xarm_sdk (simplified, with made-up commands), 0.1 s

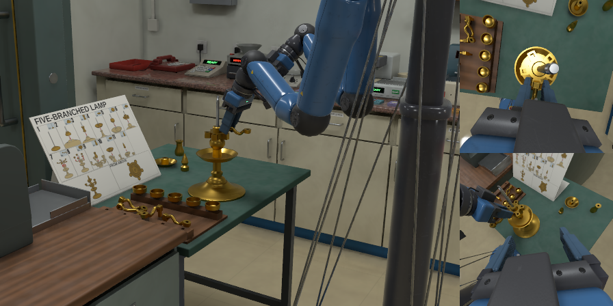R 384 -301 323, 58 39 -71, 56 -83 0, 94. L 442 -124 216, 37 -10 -92, -26 -96 -1, 24. Base. Camera -34 1625 673, 25 -93 -28, -96 -26 2
right.set_servo_cartesian([384.2, -300.7, 322.6, -179.8, -44.5, 33.9])
right.set_gripper_position(847)
left.set_servo_cartesian([441.6, -124.4, 216.5, -179.6, -22.5, -15.5])
left.set_gripper_position(221)
base.move(0.0, 0.0, 0.0)

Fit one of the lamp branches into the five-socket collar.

right.set_servo_cartesian([384.3, -300.7, 322.6, -179.8, -44.5, 33.9])
left.set_servo_cartesian([441.6, -124.3, 216.5, -179.6, -22.4, -15.5])
left.set_gripper_position(246)
base.move(0.1, 0.2, 0.0)
